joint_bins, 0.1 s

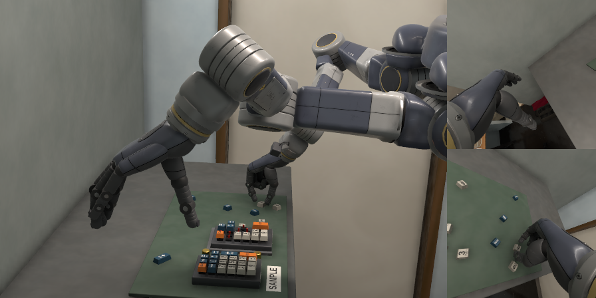R joints 55 91 -125 123 32 -73 116, 408 -247 30, 0 0 -100, 88 -47 0, 12, tips 15 28 124, 15 65 126, 7 44 74, -10 41 66, -22 39 59. L joints 5 96 70 74 -54 -101 -70, 523 481 287, 0 0 -100, -100 0 0, 96, tips 15 12 123, 21 -106 124, 4 -106 125, -13 -107 122, -28 -104 102. Torso joints 581. Base. Camera 344 1189 607, 11 -95 -30, -99 -12 2

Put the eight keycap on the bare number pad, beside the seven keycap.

127 127 127 127 127 128 129 14 128 128 128 128 128 128 128 128 128 128 128 128 128 128 128 128 128 128 128 128 128 128 255 128 128 128 128 128 128 128 128 128 128 128 128 128 128 128 128 128 128 128
